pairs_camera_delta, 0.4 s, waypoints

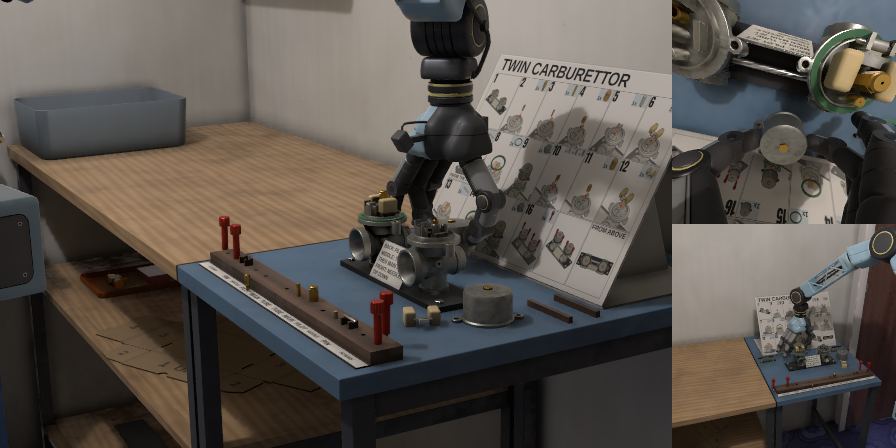R 157 11 1521, 3 97 24, -61 -17 77, 52, tips 0 -40 165, 30 96 175, 0 36 164, -30 99 175. Base. Camera 1232, -3 -97 -24

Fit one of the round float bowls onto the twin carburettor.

position x=+0 y=-5 z=-1 rotation rx=-0.1 ry=+0.0 rz=+0.0 grip=-15 thumb thumb_x=+0 thumb_y=+9 thumb_z=-2 index index_x=+0 index_y=-1 index_z=+0 middle middle_x=+0 middle_y=-13 middle_z=-4 ring ring_x=+0 ring_y=-3 ring_z=+2 | base forward=+0 left=+0 turn_left=+0.0
